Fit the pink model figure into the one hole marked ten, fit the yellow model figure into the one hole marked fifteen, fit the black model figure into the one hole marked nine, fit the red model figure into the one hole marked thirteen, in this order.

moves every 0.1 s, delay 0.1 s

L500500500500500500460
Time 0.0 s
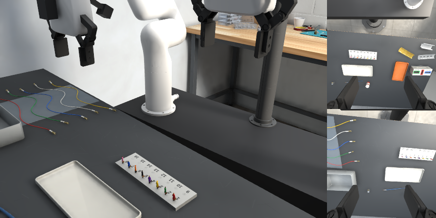C526 R450549412500600500574500433089e460491518 L526533370500600500574500433089e630484387

L494507502499500501460
L485518506498501502460
L476531510497502502460
L470537512497502503460
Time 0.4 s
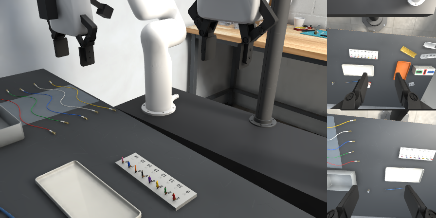C526 R450549412500600500574500433089e460491518 L521539372498600498573500432037e628483388

L467542513496502504476
L466543514496502505500
L467542514496502505500
L467542512496501506500
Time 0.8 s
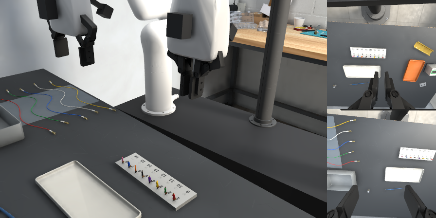C526 R450549412500600500574500433089e460491518 L508556377494600493571500430013e618482390

L467543513496502505500
L466544513496502505500
L467544513496502505500
L468544513496502506500
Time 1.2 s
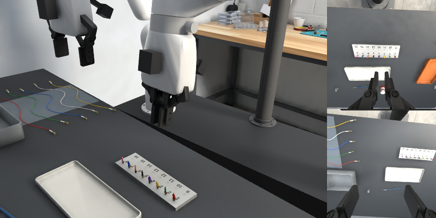C526 R450549412500600500574500433089e460491518 L494573382488598487570499428013e604483393

L471540511496502505500
L475535510497502505500
L481527507498501504500
L487521504498501503500
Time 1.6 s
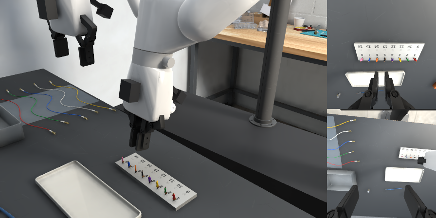C526 R450549412500600500574500433089e460491518 L485588386483597484568500427013e591486396

L492513502
L497505501
hold
L500500500500500501500
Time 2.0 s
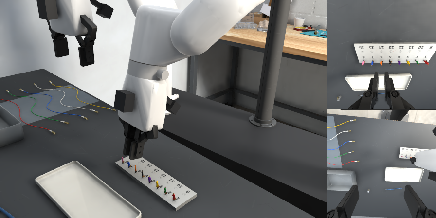C526 R450549412500600500574500433089e460491518 L483591387481597482568500426013e589487397

hold
hold
L492503508500506500500
L485507517500512500500
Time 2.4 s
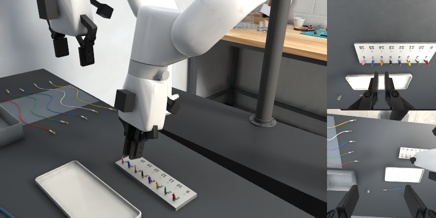C526 R450549412500600500574500433089e460491518 L482591387480597483566500425013e588487397

L479512523500516500500
L480514521500516500500
L486515514500511500500
L495514507500506500500
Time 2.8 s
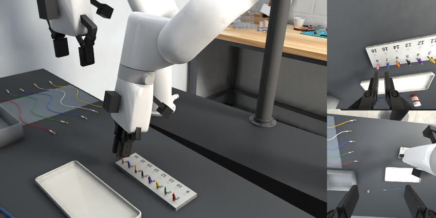C526 R450549412500600500574500433089e460491518 L474597395478597487550500413013e581491398

L499509501
L500507499e497502504
L500504501
hold
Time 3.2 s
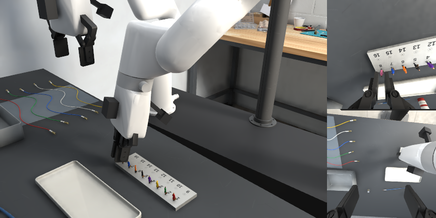C526 R450549412500600500574500433089e460491518 L474600396478597487548500412013e579491400

R500500500
hold
hold
L500500500500500500494
hold
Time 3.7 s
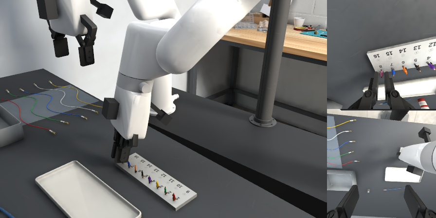C526 R450549412500600500574500433089e460491518 L474600396477597487548500412013e579491400

hold
L500500500500500500497
hold
hold
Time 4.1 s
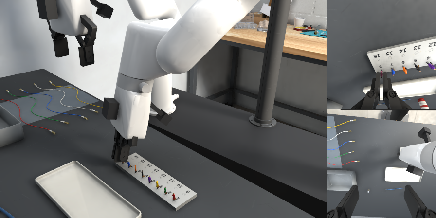C526 R450549412500600500574500433089e460491518 L474600396477597487548500412005e579491400

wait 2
L500498500
L500496500
L499494500
L500494500
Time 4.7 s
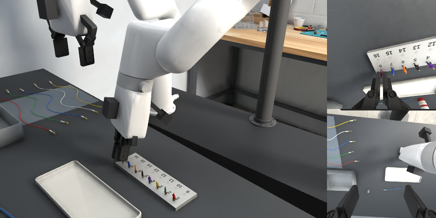C526 R450549412500600500574500433089e460491518 L474599396477597487548500412005e580491399

L500496500
hold
hold
L503492498
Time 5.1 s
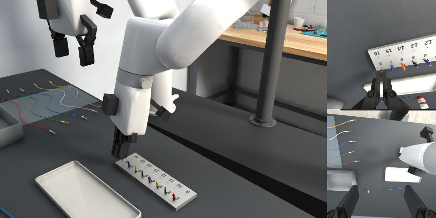C526 R450549412500600500574500433089e460491518 L474598396477597487548500412005e580491399

L508484494
L518479486
L529483478
L537488472
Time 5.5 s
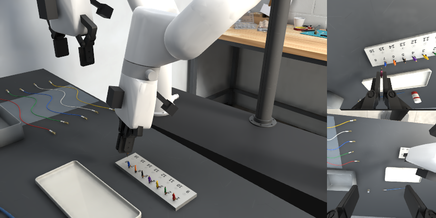C526 R450549412500600500574500433089e460491518 L481591391477597487548500412005e589487397

L538493471
L540502471
L538506472
L532511476
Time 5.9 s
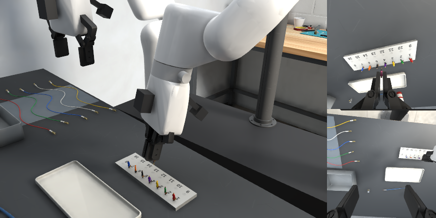C526 R450549412500600500574500433089e460491518 L496590379477597487548500412005e602483393

L525515482
L516516488
L508514494
L502510498
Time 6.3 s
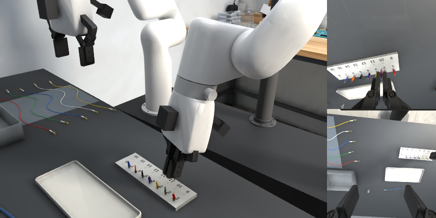C526 R450549412500600500574500433089e460491518 L503596374477597488548500412005e605483392

L501506499
L499501500
L500502500
hold
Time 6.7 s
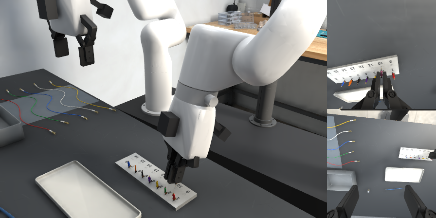C526 R450549412500600500574500433089e460491518 L504597374477597487548500412005e603483392

L500501500
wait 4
L500500500501500500500
hold
hold
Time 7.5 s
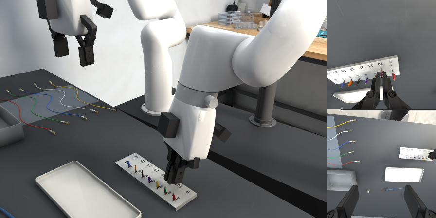C526 R450549412500600500574500433089e460491518 L504598374477597488548500412005e603483392

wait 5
L500501500
hold
L500502500
L500502500
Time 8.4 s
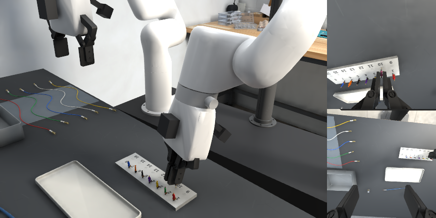C526 R450549412500600500574500433089e460491518 L504598374477597488548501412005e603483392

L500502500
L500501500
L500501500
hold
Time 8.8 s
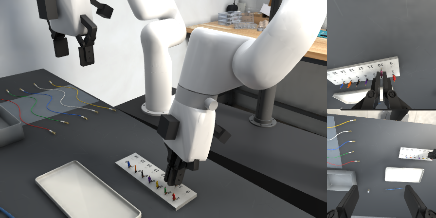C526 R450549412500600500574500433089e460491518 L504599374477597488548501412005e603483392

hold
hold
L500501500
L500503500
L500504500
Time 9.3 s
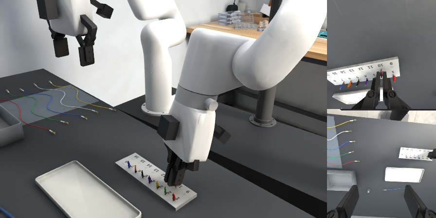C526 R450549412500600500574500433089e460491518 L504599374477597488548501412005e602483392

hold
L500501500
L500501500500500500507
hold
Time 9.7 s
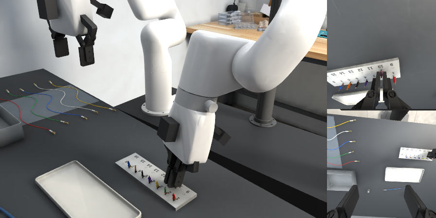C526 R450549412500600500574500433089e460491518 L504600374477597488548501412005e602483392

hold
hold
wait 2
L500490500500499500500
L499480500500497500500
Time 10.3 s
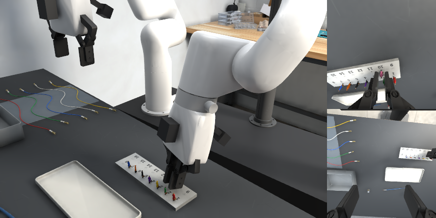C526 R450549412500600500574500433089e460491518 L504599374478597488548500413013e602483392

L496466500500492501500
L493464500500488500500
L483473499500485500500
L476492499500485499500
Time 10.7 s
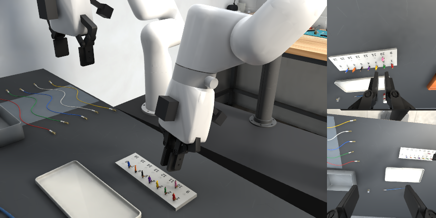C526 R450549412500600500574500433089e460491518 L500586374478596485561501420013e607482392

L480513499499486498500
L487523500499488500500
L495526500500491500500
L498521499500493500500
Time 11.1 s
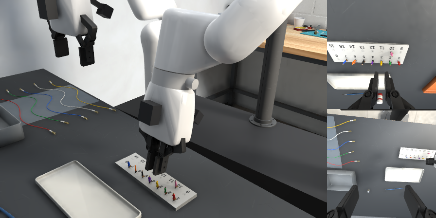C526 R450549412500600500574500433089e460491518 L495594374483597481573500432013e596484393

L499510499
hold
hold
hold
L501504500
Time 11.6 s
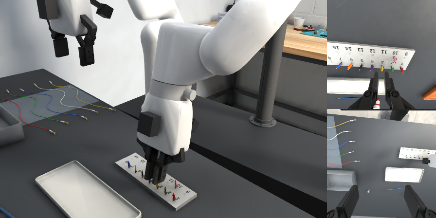C526 R450549412500600500574500433089e460491518 L495596373483597481575500434013e594485393

L500508500
L501510500
L500506500
L500502500
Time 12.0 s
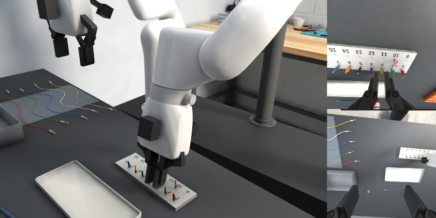C526 R450549412500600500574500433089e460491518 L495599373483597481575500434013e593485393

hold
hold
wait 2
L500501500500501500500
hold
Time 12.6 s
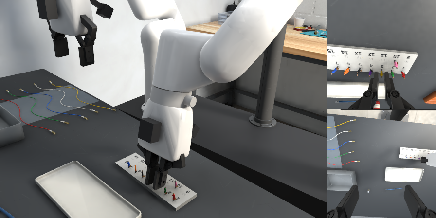C526 R450549412500600500574500433089e460491518 L495600373483597481575500434013e593485393

hold
hold
L500500500500500500494
hold
hold
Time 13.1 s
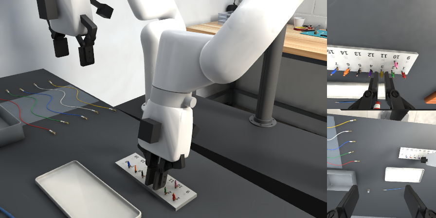C526 R450549412500600500574500433089e460491518 L495600373483597481575500434006e592486393

L500500500500500500497
hold
hold
hold
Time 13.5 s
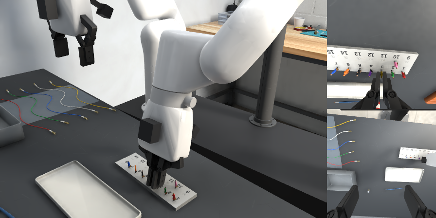C526 R450549412500600500574500433089e460491518 L495600373483597481575500434005e592486393

hold
L500497500
L500495500
L499494500
L500495500
hold
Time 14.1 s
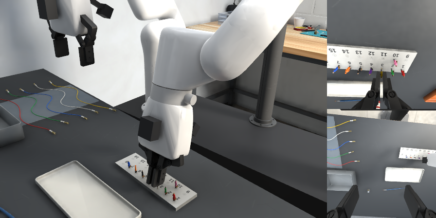C526 R450549412500600500574500433089e460491518 L495598373483597481575500434005e594485393

L500498500
hold
hold
L498493503
L496485508
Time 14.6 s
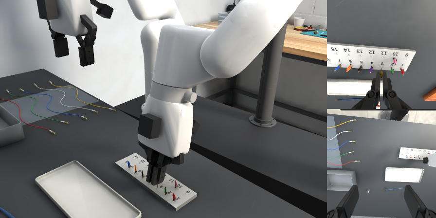C526 R450549412500600500574500433089e460491518 L495597373483597481575500434005e594485393

L490481520
L487485531
L483493539
L482499538500500500500
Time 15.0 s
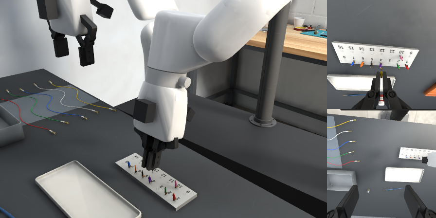C526 R450549412500600500574500433089e460491518 L490591382483597481575500433005e594485395

L485508533
L488512526e484506511
L492514517
L496514508500500501500
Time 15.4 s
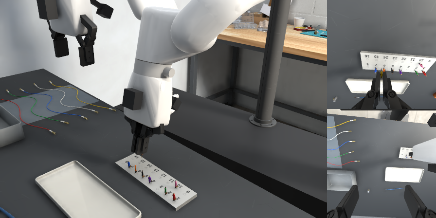C526 R450549412500600500574500433089e460491518 L485594395483597481575500433005e587487398

L498509502
L500506501
hold
L501502500
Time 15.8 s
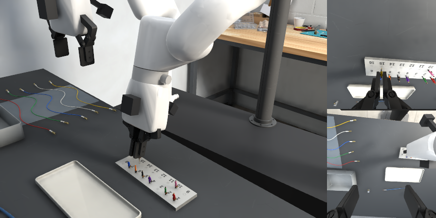C526 R450549412500600500574500433089e460491518 L484597396482597481575500434005e586488399

hold
L500501500
hold
hold
hold
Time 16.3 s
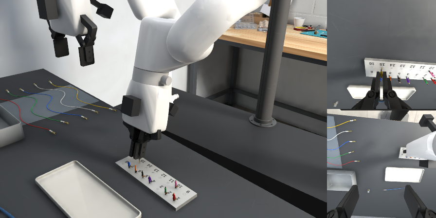C526 R450549412500600500574500433089e460491518 L484598396482597481575501434005e586488399

hold
L500500500499500501500
hold
hold
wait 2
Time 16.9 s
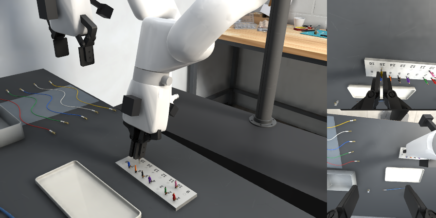C526 R450549412500600500574500433089e460491518 L484598396481596480575501434005e586488399

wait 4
L500501500
L500502500
hold
L500502500
hold
hold
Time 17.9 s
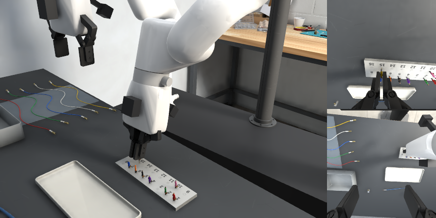C526 R450549412500600500574500433089e460491518 L484599396482596480575501434005e585488399

L500500500
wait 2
L500502500
L500503500
L500504500
hold
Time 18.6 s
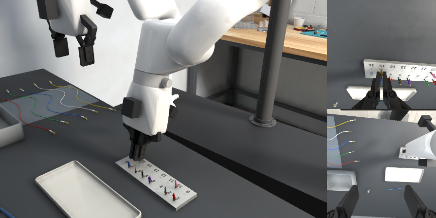C526 R450549412500600500574500433089e460491518 L484600396482596480575500434005e585489399

L500501500
L500501500500500500507
hold
hold
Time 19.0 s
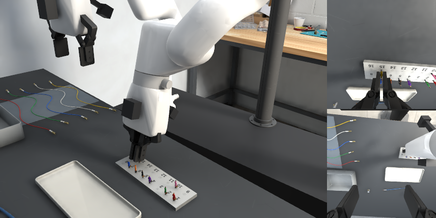C526 R450549412500600500574500433089e460491518 L484600396482596480575501434010e585489399

hold
hold
hold
L500491499500501500500
L500483497500503500500
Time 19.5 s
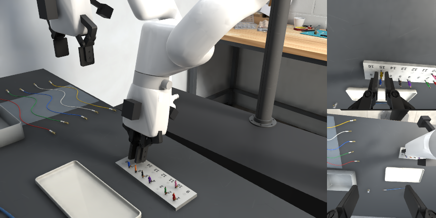C526 R450549412500600500574500433089e460491518 L484599396482596480574500433013e585488399

L501478487500508500500
L505484477500512499500
L506493469500513499500
L505502472501513499500
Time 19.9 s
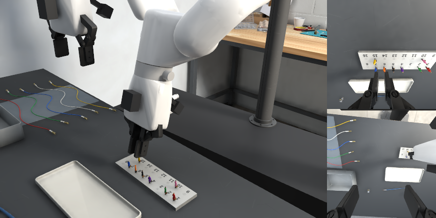C526 R450549412500600500574500433089e460491518 L485592388479596483564500424013e591486396

L504510480501511499500
L502511487500508500500
L501509495
hold
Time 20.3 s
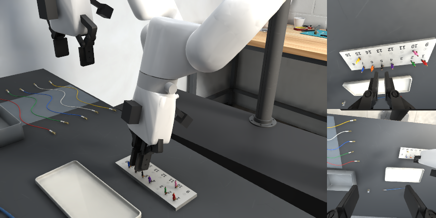C526 R450549412500600500574500433089e460491518 L487597382479597486555500416013e590486394

hold
hold
hold
L500504500
L500508500
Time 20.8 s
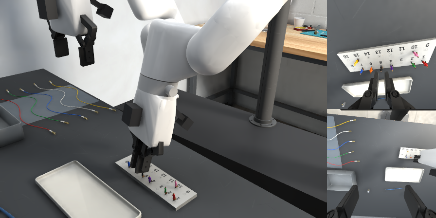C526 R450549412500600500574500433089e460491518 L486597382478596486555500417013e590486394

L500510500
L500506500
hold
L500501500
